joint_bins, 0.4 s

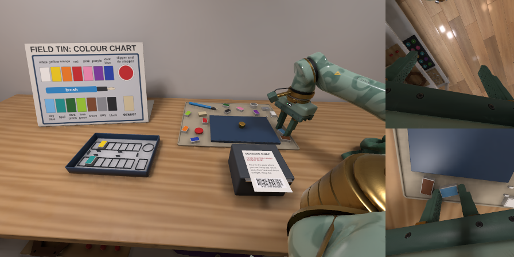R joints 117 118 -88 109 -134 122 -113, 293 -609 23, 1 -2 -100, 88 -48 2, 31. L joints 149 82 -102 144 163 -128 110, 337 308 105, -2 0 -100, 0 100 0, 110. Torso joints 145. Base. Head -46 37. Camera 221 -63 368, 55 -57 -61, -72 -69 0

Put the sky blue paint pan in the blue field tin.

127 128 132 127 126 133 125 0 128 128 128 128 128 128 128 255 128 128 128 128 128 128
